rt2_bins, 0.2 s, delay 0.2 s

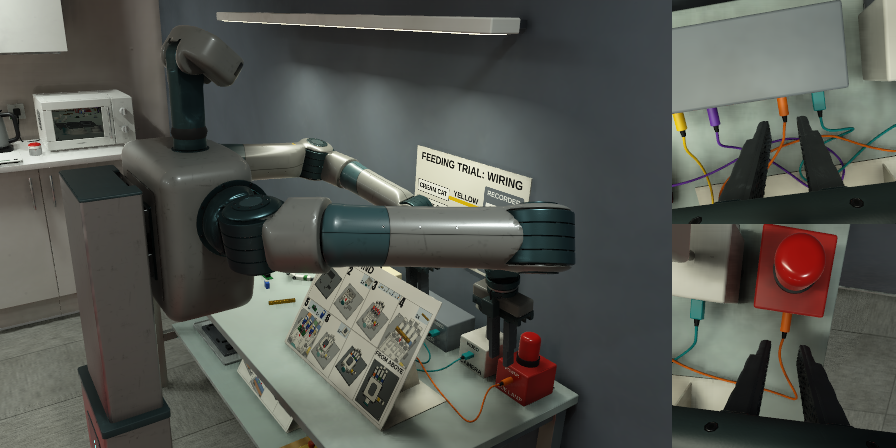R 624 -305 926, 12 -1 -99, 0 -100 0, 30. L 637 -5 920, 11 0 -99, -1 -100 0, 30. Base. Camera -289 -1046 1638, 51 79 -34, 84 -54 1

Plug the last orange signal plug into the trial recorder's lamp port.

0 104 128 150 128 126 128 196 113 129 152 128 125 128 196 128 128 128
